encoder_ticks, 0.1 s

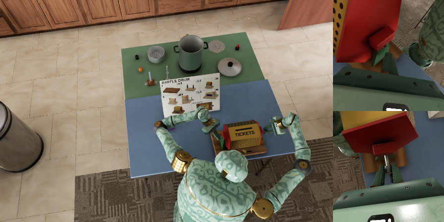R joints 117 22 -102 58 -80 100 -132, 635 -100 153, -19 44 -88, 74 65 17, 20. L joints 67 58 -46 119 -91 90 -79, 436 143 130, -19 -74 -64, -97 25 -1, 0. Torso joints 172. Base. Camera -304 5 1758, 39 29 -87, 53 -84 -4
3384,2300,887,2709,1139,3183,544,20,2813,2707,1525,3401,1014,3071,1146,0,172,0,0,2048

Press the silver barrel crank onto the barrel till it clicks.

3389,2299,884,2709,1134,3183,545,0,2813,2707,1525,3401,1014,3071,1146,0,172,0,0,2048
